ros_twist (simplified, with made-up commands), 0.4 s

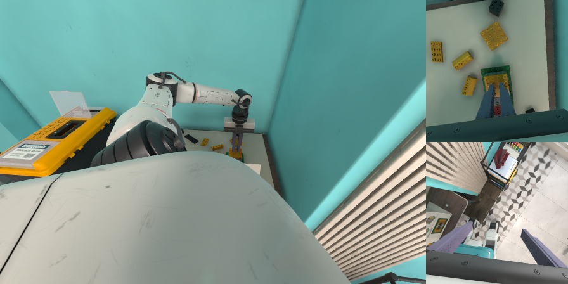R 343 -144 419, 0 0 -100, 0 -100 0, 128. L 365 596 87, 0 0 -100, 92 -39 0, 13. Base. Head 73 40. Camera 94 82 607, 22 74 -64, 96 -29 0

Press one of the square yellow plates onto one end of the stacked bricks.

right_twist: {linear: {x: 0.000, y: 0.000, z: 0.000}, angular: {x: 0.00, y: 0.00, z: 0.00}}
right_gripper: {position: 0.128}
left_twist: {linear: {x: 0.000, y: -0.001, z: -0.029}, angular: {x: 0.00, y: 0.00, z: 0.00}}
left_gripper: {position: 0.013}
cmd_vel: {linear: {x: 0.000, y: 0.000}, angular: {z: 0.000}}
head: {pan: 0.00, tilt: 0.00}
